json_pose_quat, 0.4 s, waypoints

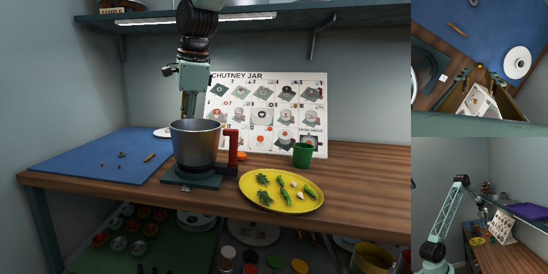R 865 -329 68, 24 -11 -97, 72 -64 25, 38. Camera 416 180 266, 55 -78 -30, -81 -58 1
{"arm": {"position": [0.865, -0.329, 0.068], "rotation": [0.098, 0.902, 0.411, 0.086], "gripper": 0.038}}

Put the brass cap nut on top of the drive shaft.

{"arm": {"position": [0.875, -0.332, 0.034]}}
